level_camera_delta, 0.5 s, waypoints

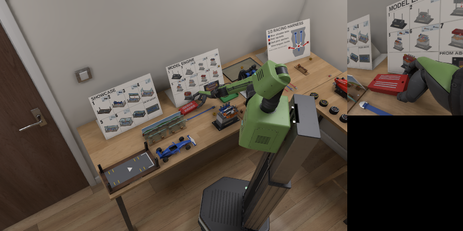R 147 1408 1276, -58 71 -40, -56 0 83, 50, tips 15 15 125, 23 80 125, 6 80 125, -10 41 57. Base. Camera 1447, 0 77 64, 100 0 0

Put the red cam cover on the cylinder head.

R500442500500500500485t503539489i498479496m500480494r500502499 B500500500
